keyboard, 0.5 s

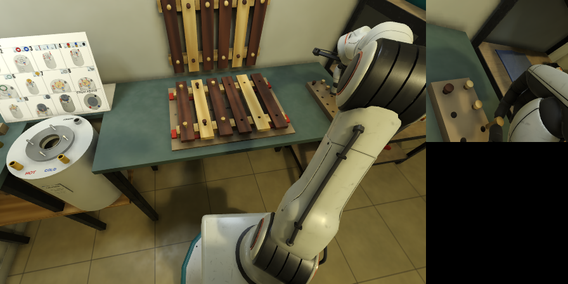R 540 548 663, 13 99 -5, 70 -6 71, 1, tips 24 50 154, 26 82 156, 9 62 97, -14 57 87, -30 56 78. Camera 604, 0 82 58, 100 0 0

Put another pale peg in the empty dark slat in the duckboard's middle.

> a75 r31 s29 x1 middle 0 1 -7 ring -1 2 -5 little -1 2 -3
